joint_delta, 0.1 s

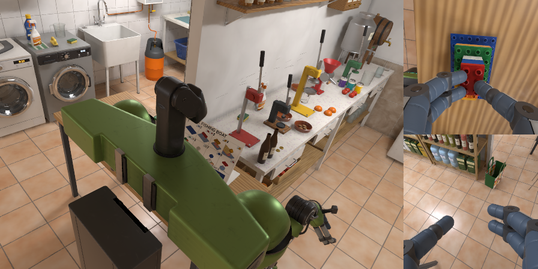R joints -1 8 130 -7 -80 129, 575 -308 388, 40 -59 -70, -84 -54 -2, 43, tips 0 -30 145, 12 30 146, -12 30 146. L joints 56 38 47 35 -64 120, 487 707 114, -1 -4 -100, 100 7 -1, 9, tips 0 13 144, 12 -13 147, -12 -13 147. Torso joints 816. Base. Camera -315 -373 1259, 63 52 -58, 70 -71 12

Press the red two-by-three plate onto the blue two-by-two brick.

R499501501499497500499t500500500i500500500m500500500 L497481535487495509491t500480491i500518493m500517493 B500500500
